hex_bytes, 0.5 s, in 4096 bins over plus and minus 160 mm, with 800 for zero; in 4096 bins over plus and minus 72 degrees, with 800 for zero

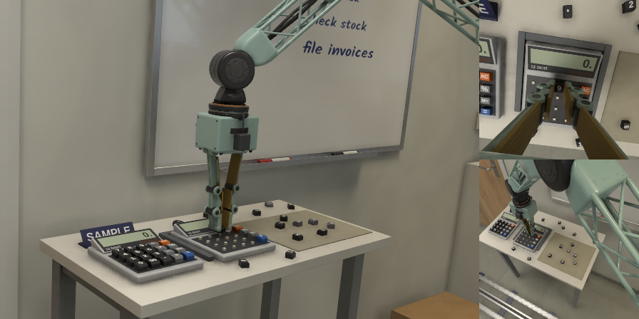R -13 389 1314, 0 100 -1, 73 0 68, 19. Base. Camera 1248, 1 19 98, 100 -8 0

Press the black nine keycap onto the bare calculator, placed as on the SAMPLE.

805804879800800800FFF800800800
